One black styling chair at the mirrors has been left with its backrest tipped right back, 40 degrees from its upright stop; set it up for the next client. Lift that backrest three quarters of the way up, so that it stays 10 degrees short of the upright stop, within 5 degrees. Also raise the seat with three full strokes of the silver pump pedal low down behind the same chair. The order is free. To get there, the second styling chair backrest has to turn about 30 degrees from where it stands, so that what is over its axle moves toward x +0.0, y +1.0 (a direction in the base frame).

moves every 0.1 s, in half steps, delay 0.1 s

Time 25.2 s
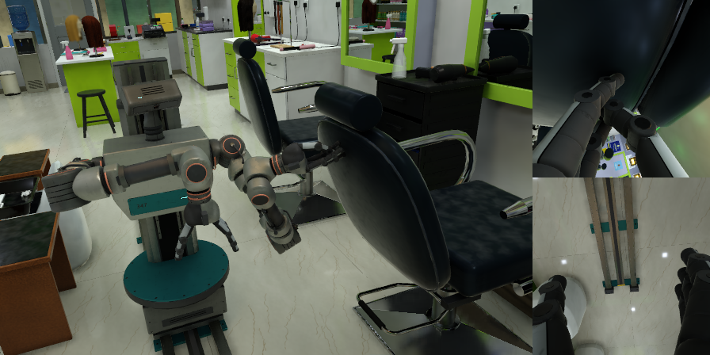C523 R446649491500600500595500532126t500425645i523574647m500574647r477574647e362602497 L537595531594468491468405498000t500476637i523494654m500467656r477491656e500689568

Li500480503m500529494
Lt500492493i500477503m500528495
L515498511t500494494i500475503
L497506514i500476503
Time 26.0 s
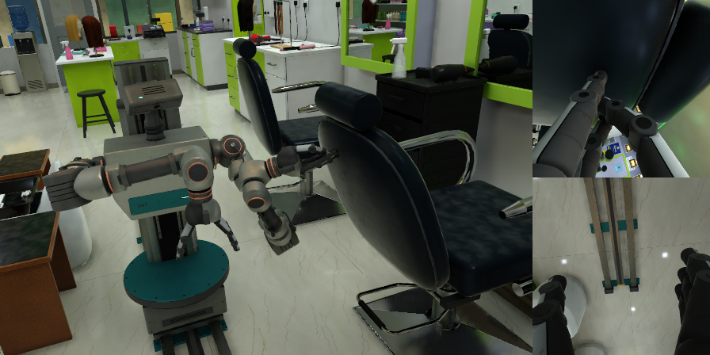C523 R447649492500600500595500532126t500425645i523574647m500574647r477574647e362603497 L531599534594467493466406497000t500478637i523472658m500470656r477491656e497692570

L422540505t500493493i500515499m500510500
L422540505t500492492i500513498m500510500e459526507
L429536505t500492493m500510500e465520505
L444528504t500491492i500502499
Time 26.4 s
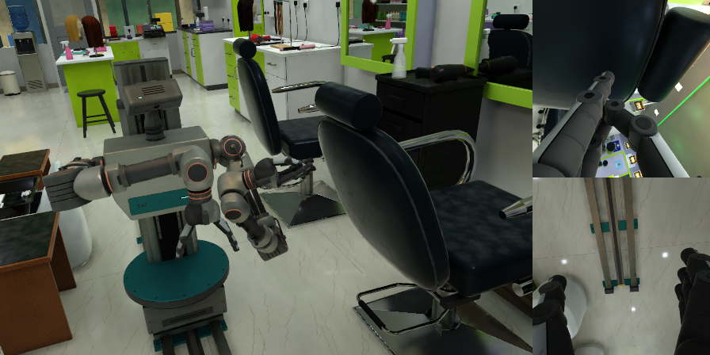C523 R447649492500600500595500532126t500425645i523574647m500574647r477574647e362602497 L513608535594466493466406497000t500477636i523485657m500467657r477491656e487699571

L463518502t500493494i500498500m500510499
L483508501i500496501
Lt500491493i500496501
L500498500m500511499
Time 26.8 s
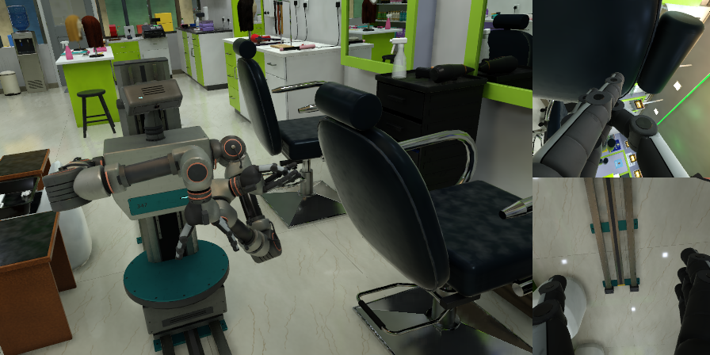C523 R447649492500600500595500532126t500425645i523574647m500574647r477574647e362603497 L505612535594466493466406497000t500476636i523494655m500467657r477491656e482701572

Lt500493495i500496501
Lt500499499i500494501m500502500r500497501
Lt500516510i500484502m500493500r500482502
Lt500552519i500463499m500477497r500461499
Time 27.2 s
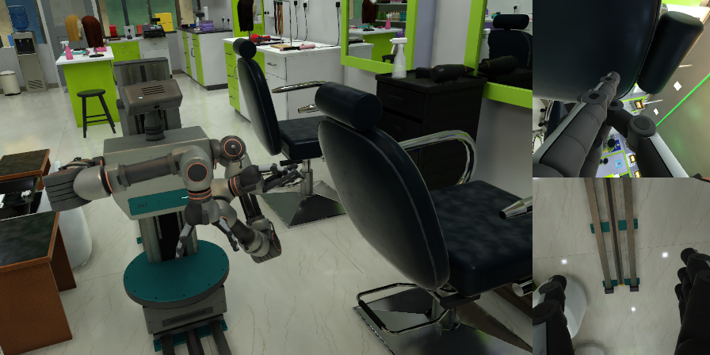C523 R447649491500600500595500532126t500425645i523574647m500574647r477574647e362603497 L505612535594466493466406497000t500476637i523488656m500465657r477488656e482701572

Lt500582514i500450494m500464493r500450494
Lt500585502i500451489m500465491r500447489
Lt500561493m500478493r500465490
Lt500533491i500482493m500487494r500480492
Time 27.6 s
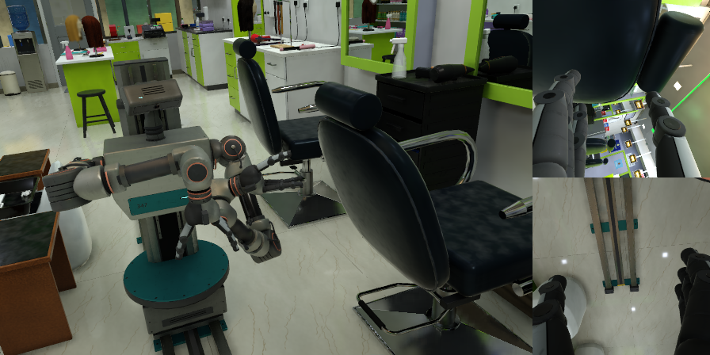C523 R447649491500600500595500532126t500425645i523574647m500574647r477574647e362603497 L505612535594466493466406497103t500551654i523438652m500430650r477442654e482701572

Lt500519493m500492497r500489495
Lr500491496
Lm500494497r500495497
Lt500502499m500497498
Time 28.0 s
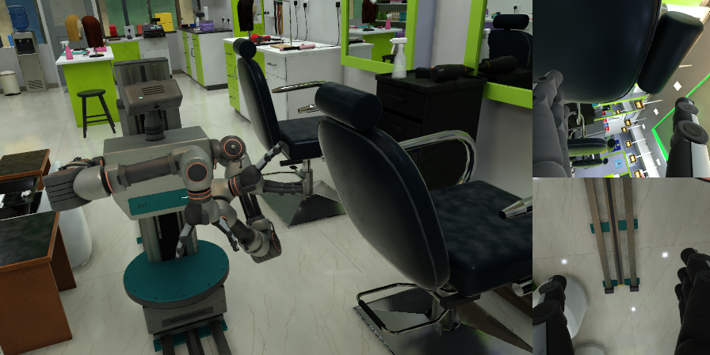C523 R447649491500600500595500532126t500425645i523574647m500574647r477574647e362603497 L505612535594466493466406497126t500576646i523427647m500424647r477426648e482701572

Li500499500m500499499
hold
Lt500499500m500503500
hold
hold
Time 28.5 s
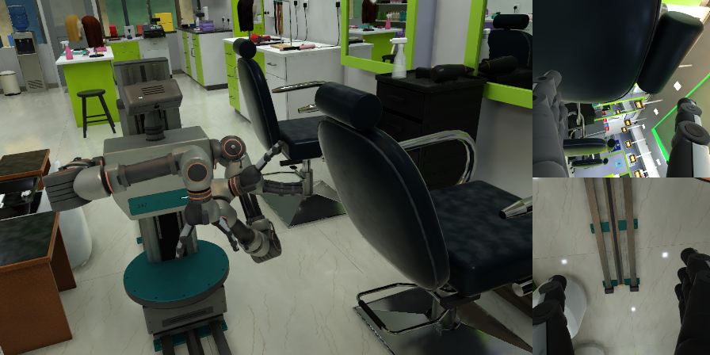C523 R447649491500600500595500532126t500425645i523574647m500574647r477574647e362603497 L505612535594466493466406497126t500577645i523426647m500423646r477426647e482701572

Lm500501501
hold
hold
Lm500501500
hold
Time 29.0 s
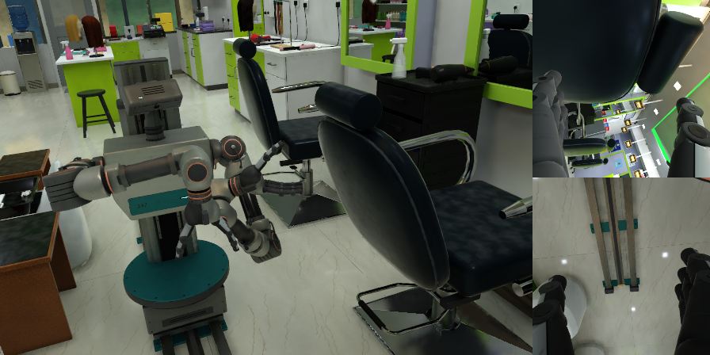C523 R447649491500600500595500532126t500425645i523574647m500574647r477574647e362603497 L505612535594466493466406497126t500576645i523426647m500425647r477426647e482701572

done
